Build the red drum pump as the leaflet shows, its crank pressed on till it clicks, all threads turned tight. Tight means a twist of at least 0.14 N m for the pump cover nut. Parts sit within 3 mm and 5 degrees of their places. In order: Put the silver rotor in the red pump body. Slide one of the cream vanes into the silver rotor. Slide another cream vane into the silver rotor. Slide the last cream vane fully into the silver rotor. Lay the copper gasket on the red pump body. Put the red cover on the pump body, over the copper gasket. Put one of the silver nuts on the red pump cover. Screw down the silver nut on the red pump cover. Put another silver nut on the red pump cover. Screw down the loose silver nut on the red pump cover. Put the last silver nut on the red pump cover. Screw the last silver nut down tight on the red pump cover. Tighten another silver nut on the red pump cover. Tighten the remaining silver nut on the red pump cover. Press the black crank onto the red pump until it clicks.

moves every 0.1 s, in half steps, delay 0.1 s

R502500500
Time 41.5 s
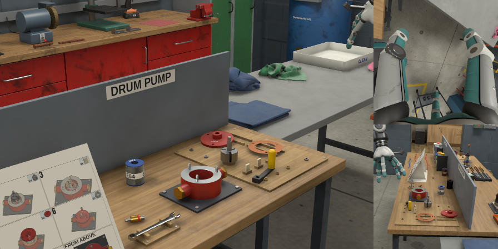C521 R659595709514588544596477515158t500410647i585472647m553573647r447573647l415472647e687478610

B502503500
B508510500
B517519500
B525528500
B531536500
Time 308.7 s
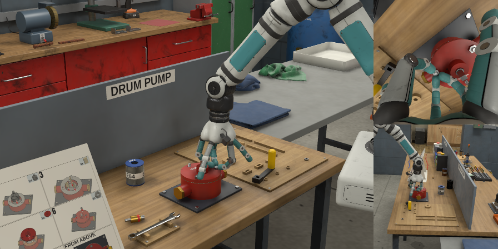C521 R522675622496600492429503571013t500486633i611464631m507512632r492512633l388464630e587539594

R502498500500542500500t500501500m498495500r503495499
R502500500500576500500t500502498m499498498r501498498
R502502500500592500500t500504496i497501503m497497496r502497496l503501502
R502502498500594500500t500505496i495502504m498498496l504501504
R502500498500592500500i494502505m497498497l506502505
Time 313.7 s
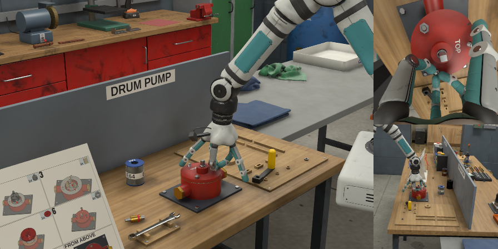C521 R522675622491600500528502596011t500487633i599468640m508511633r492511633l403469641e589537591

R500498502500408500500i510496492l489496492
R502498502498408500500i509497493l489496491
R502498500500406500500i506498494l494498495
R502498500500408500500i504499496l496499496
R502498500500438500500l497499497
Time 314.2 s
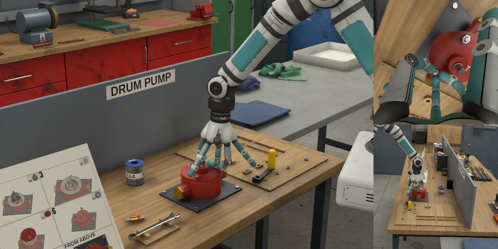C521 R521675622494600493444502583013t500486633i611464631m509512633r492512633l390464632e588539593

R502500502500476500500i504499496l497499497
Ri504499496
Rm501499500
Rt500502500m500498500r501499500
R502498500500502500500t500505500m498495500r503496500
R502498500500506500500t500505500
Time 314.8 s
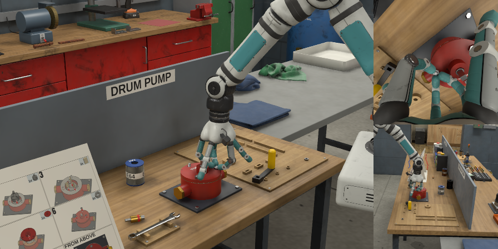C521 R522675622496600492429503571011t500487633i609465633m507512633r492511633l389464631e587539594

R502498500500536500500t500501499m497495499r503496499
R502500500500572500500t500503497i503499497m498498497r502498497l498499498
R502500498500590500500t500504496i501499499m497497496r502497496l501500500
R504500498500594500500t500505496i499500500l502501502
R504500500500592500500t500505496i499500501l503501503
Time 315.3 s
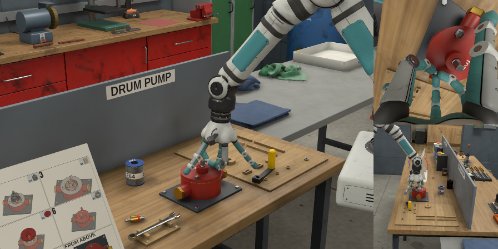C521 R521674622493600495477503597008t500488633i608465633m507509633r493510633l391464632e588538593

R502500500500592500500t500506496i498501502m496497497r502496497l503501502
R502500500500590500500i498501501m495497496r502495496l503501503
R502498498500586500500i497501502m494497496r502494496l504501503
R502498498500566500500t500506495i497501502m494496495r503493495l506502504
R502498500500532500500t500507495i494502504m493496495l506502504
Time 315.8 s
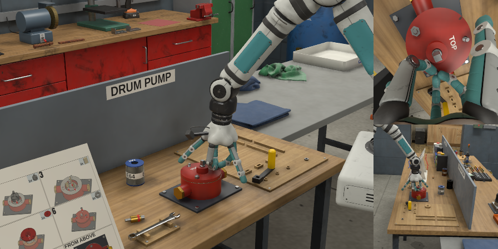C521 R521675622492600502556503583009t500489633i604466637m508509633r493511633l396466637e589537591

Ri494502504l506502504
Ri494502504l507502504
Ri494502504m493496494r503492495l506502504
Rt500503497i498501501m496498497r502496497l501500501
R504498500500498500500t500500499i503499498m500499500r501500500l496499498
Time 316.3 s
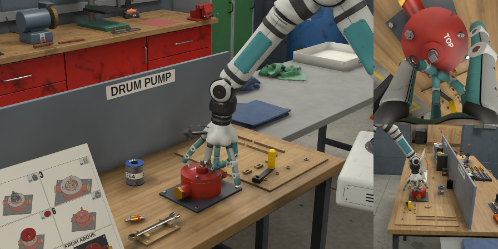C521 R521675622492600503562503578008t500489633i596469642m508510633r493511633l405469643e589537591

R504500500500478500500t500499500m501500500r500501500
R502500500500444500500t500499500m501501500r499501500
R502498500500420500500t500499500r499502500
R502498502500412502500t500498500m501502500r499502500
R502498502498410502500t500498500i502499499m501502500r499501500l498499498
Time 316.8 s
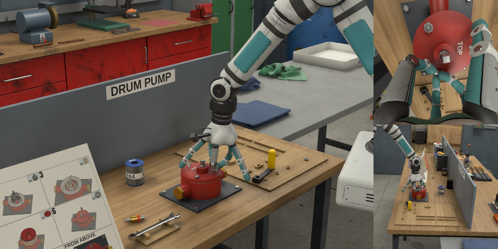C521 R522675622492600499521502598011t500487633i599468640m509510634r493512633l401468640e589537591

R502498502500408500500i507498495r499500500l493497494
R502498502500406500500i509497493m500501500r499499500l491497493
R502498500500406500500i508497493m499500499l490497492
R502500500500418500500i507498494l492498494
R502500500500454500500i505498496
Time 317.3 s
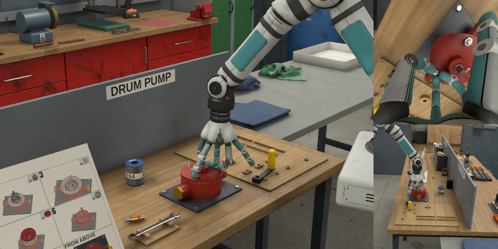C521 R522675622495600493439502579014t500486633i608465633m509512633r491512633l392465633e588539593

R502498502500486500500l497499497
hold
hold
R502498500500502500500t500503499i501500499m500497500r502497499
R502498500500510500500t500505499m498495500r503495499
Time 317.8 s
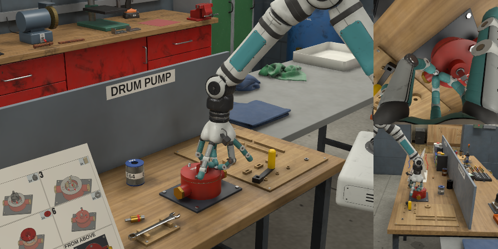C521 R522675622496600492429503570013t500486633i611464631m507512633r491512633l388464629e587539594

R502498500500544500500t500505500
R502498500500578500500t500499500m497496500r502498500
R502500500500592500500t500502498m499499498r501498498
R502500498500592500500t500505496i499500500m497497496r503496496l503501503
R504500498500592500500t500508494i496501503m496496494r504494494l506502505
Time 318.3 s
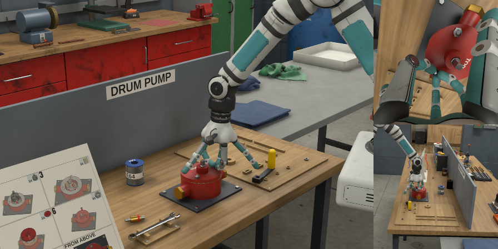C521 R521675622493600496480503598008t500488633i611464631m507509633r493510633l388464629e588538593

R504498498500590500500i494502505
R504498498500588500500i495502504m495495495l506502505
R502498498500586500500i497501502l506502505
R502498500500560500500i498501501m494495494r503493495l506502505
R502498500500524500500m493495494l506502504
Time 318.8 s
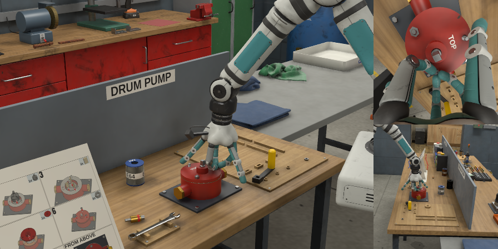C521 R522675622492600502558503581009t500488633i599468640m509509633r494511633l396466636e589537591

Rr502493495l506502504
Ri503499498l507502504
Rt500506495i504498497l506502503
Rt500503498i502499499m497498498r501497498l501500500
Rt500499500i500501500m501500500r500501500l496499498
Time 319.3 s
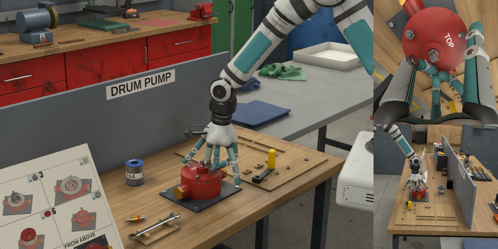C521 R522675622492600503562503578009t500488633i596469642m509509633r494511633l405469642e589537591

Ri500501500
Rm501501500r499501500
Rt500498500m501502500r499502500
Rt500497500i502499499m501503500r498502500l498499499
Rt500494500m502504500r498503500
hold
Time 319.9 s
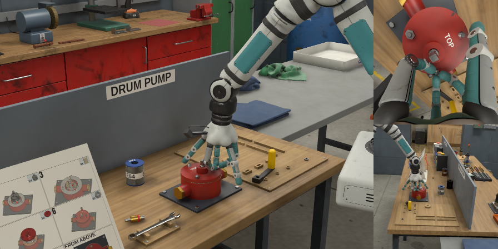C521 R522675622492600503562503578014t500486633i597469642m510511633r492513633l399467639e589537591

Rt500495500
hold
Rl500500499
Rt500499501
Rt500500501l500500499
hold
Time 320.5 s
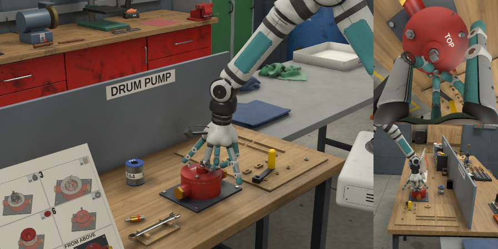C521 R522675622492600503562503578020t500481632i598469641m512514634r491515633l399467639e589537591

Rt500501501
Rt500500501i502499499r499501500l498500499
R502492500500496500500i507497495r499500500l495498496
R502484502500486500500t500500499i506498496m499501500l493498495
R502480502500476500500t500500499i510496492m499501499l493497495
R502478500500468498500i506498495r499500500l495498496
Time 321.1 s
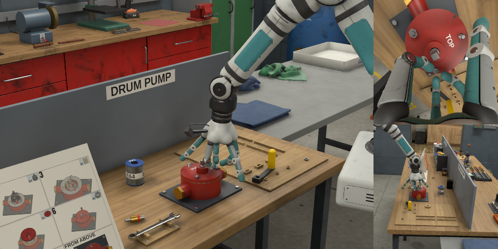C521 R521672622492600502556503583020t500481633i603467638m511514634r490515633l393466634e590537590

R502480500500468498500i505498496l496498496
R502486500500476498500t500501500i505498495
R504492502500486498500i505498495l498499498
Ri504499496l498500498
hold
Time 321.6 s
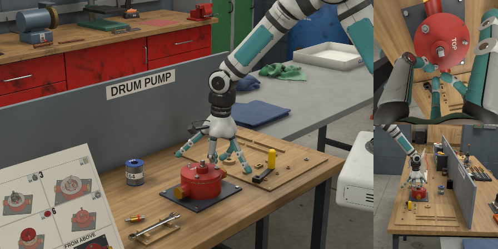C521 R521669622493600501536502593020t500482633i611464631m511515633r489515633l392464633e592535590

hold
R542496525508486512500t500498500m501501500r499501500l494498495
R583494549518470524500
R601494558524466524500t500498500
R597498558528466517500
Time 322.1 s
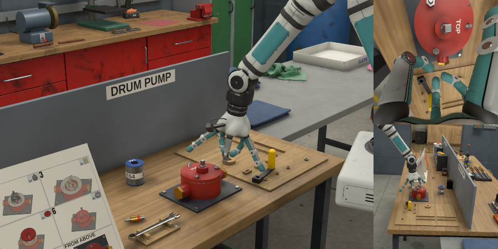C521 R533668629482598508523496597022t500481633i612464629m512515633r489516633l390464632e600531589

R593502558528466509500l497499497
R593504560526466502500
R593506560524466494500
R593506560520466488500
R593508560514468482500
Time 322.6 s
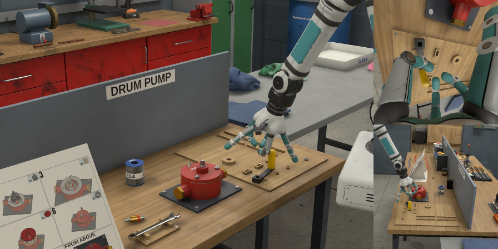C521 R558669645473594523491473596023t500480633i612464629m512516633r489516633l389464631e614527588

R593512560510468478500
R593514562502466474500
R591516562496466472500
R589520562488466472500
R587524560482466472500
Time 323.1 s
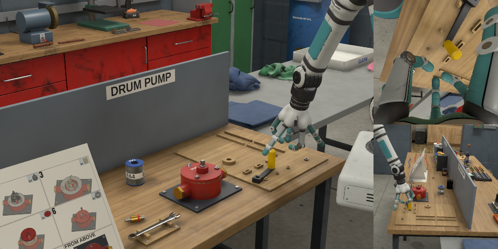C521 R583673661486597519455477587023t500480633i612464629m512516633r489516633l389464631e618528596

R575530553480472478500
R559532543482478484500
R540526527486484488500
R524518516492490492500
R510508506
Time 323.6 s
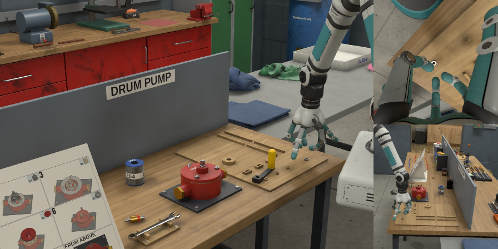C521 R600680672499600501435499576023t500480633i612464629m512516633r489516633l389464631e619535613

hold
R500498498500500500500
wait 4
R500498500
hold
R500498498
hold
hold
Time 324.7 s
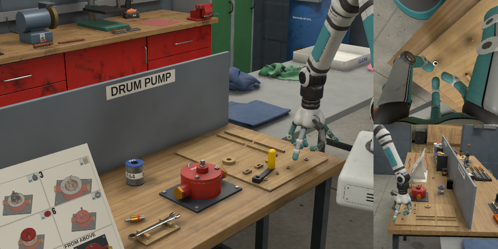C521 R601681672500600500434500575023t500480633i612464629m512516633r489516633l389464631e619536615

hold
R502522500500480500500
R502546500500462500500
R500546500500470500500
R500532500500488500500
R502518498
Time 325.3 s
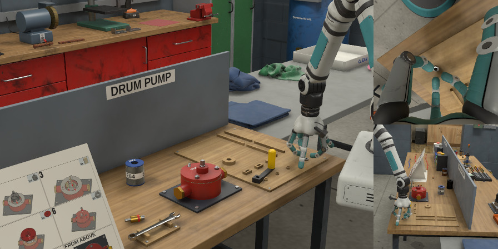C521 R601689673500600500421500562023t500480633i612464629m512516633r489516633l389464631e617540620

R502508498
hold
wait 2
Rt500504500m498497500r502497500l499500498
Rt500505500m497496500r503495500
Rt500505500m497496500
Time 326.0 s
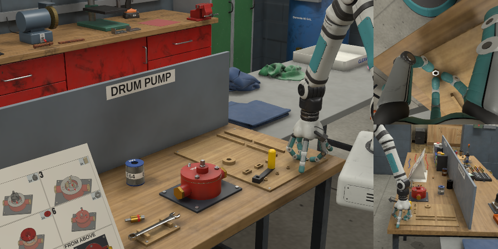C521 R601691673500600500421500561022t500481633i612464629m512515633r489515633l389464631e616542622

Rt500505500m497496500r504495499l497499497
Rt500505500m497496500r504495499
Rt500505500m497496500
Rt500501499m499499499r501499499
Rt500503497i498501502m498498497r502498497l499499499
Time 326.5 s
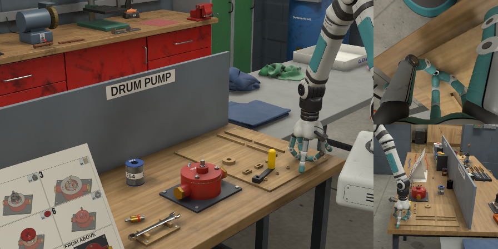C521 R601691673500600500421500561009t500487633i612464629m508511633r493510633l390465632e616542622

Rt500503496i495502505r502497496l502501502
Rt500504497i494502505m497497497l504501504
Ri494502505r502497498l506502505
Ri494502505
Ri494502505l504501503
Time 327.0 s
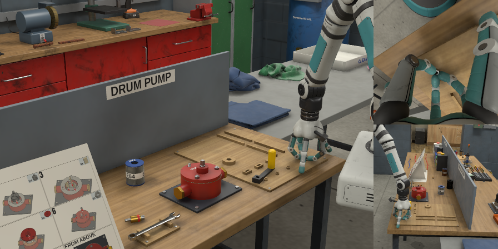C521 R601691673500600500421500561009t500488632i607466634m508510633r493509632l394466635e616542622

Ri494502504l503501502
Ri494502504
R502498498l503501502
R502492498i493502504l504501502
R500484500
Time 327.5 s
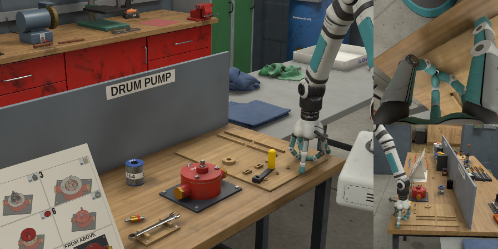C521 R601691672500600499421500561009t500488633i602467638m508510633r493509633l399467639e616542622

R500482500i494502503l504501502
R502480498i496501502l504502502
R502478498l504502502
R500480500
R500484500
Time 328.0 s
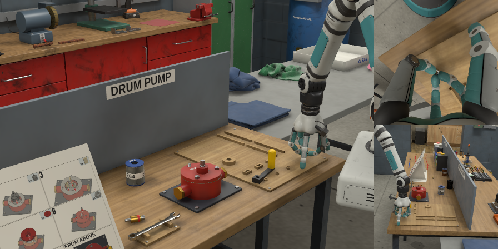C521 R601686672500600500421500561009t500488633i594469642m508510633r493509633l405470642e617539619

hold
R502496498
hold
hold
hold
R468470485500482500500
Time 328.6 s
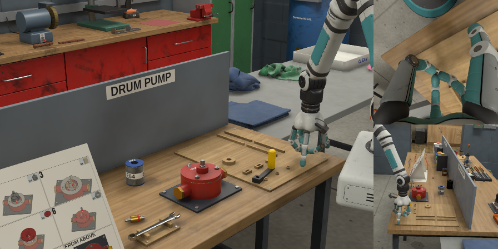C521 R601684672500600500421500561009t500488633i594470642m508510633r493509633l406470642e618538617

R433444469500466500500
R415444458500458500500
R409458454500454500500
R403470454500450500500
R399478454500448502500
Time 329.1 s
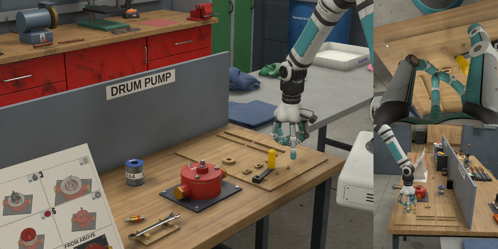C521 R580673663501600500405501530008t500488633i594469643m508510633r493509633l406470642e613533606

R399484452498448502500
R399486452498450502500
R399490452500450502500
R399492452500448502500
R399492452498448500500m498496498r503498498
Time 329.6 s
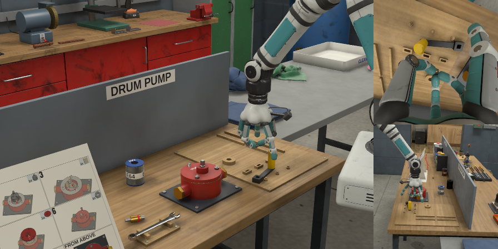C521 R552669650500600501402500481008t500488633i594470643m508510633r493509633l406470642e603534600

R401494452498450500500
R399496454500448502500
R399498454500448502500
R401500452498450502500
R403500454498450502500
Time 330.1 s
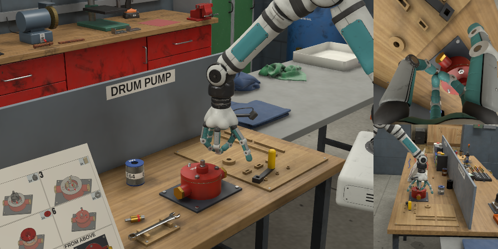C521 R523669637501600500423501436008t500488633i594469643m508510633r493509633l406470642e590539597

R411502458500454502500
R423504463500462502500
R448504475500472502500
R470502487500484502500
R488500494498492502500
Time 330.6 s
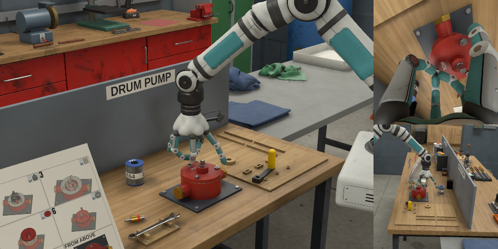C521 R502670628500600500451501413008t500488633i594470643m508510633r493509633l406470642e578546595

hold
hold
hold
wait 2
R504498502
hold
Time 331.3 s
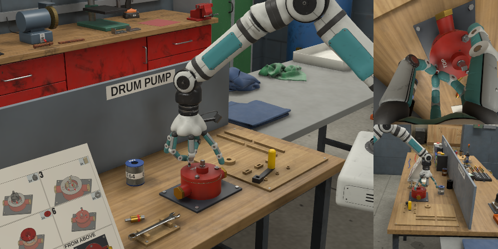C521 R501670627500600500453500412008t500488633i594470643m508510633r493509633l406470642e577547595

R504498502
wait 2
R502504502502500500500
R502512500
R502514500
R502510500
